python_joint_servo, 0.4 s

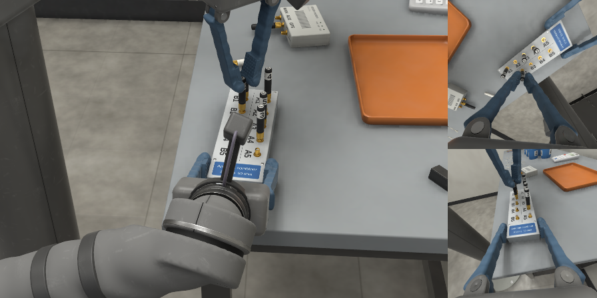R joints 20 23 -24 102 -121 109 -103, 404 -22 24, -28 86 -42, 95 31 0, 69. L joints 112 30 -118 130 -107 77 -137, 357 93 82, 0 0 -100, -50 -87 0, 8. Camera 694 -627 604, -35 69 -63, 90 45 -1
right.servo_j([0.343, 0.408, -0.416, 1.779, -2.116, 1.897, -1.798])
right.gripper.move(0.069)
left.servo_j([1.955, 0.516, -2.054, 2.274, -1.865, 1.351, -2.386])
left.gripper.move(0.008)

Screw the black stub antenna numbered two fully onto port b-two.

right.servo_j([0.344, 0.408, -0.418, 1.779, -2.116, 1.898, -1.799])
right.gripper.move(0.059)
left.servo_j([1.954, 0.517, -2.052, 2.274, -1.866, 1.353, -2.369])
left.gripper.move(0.023)
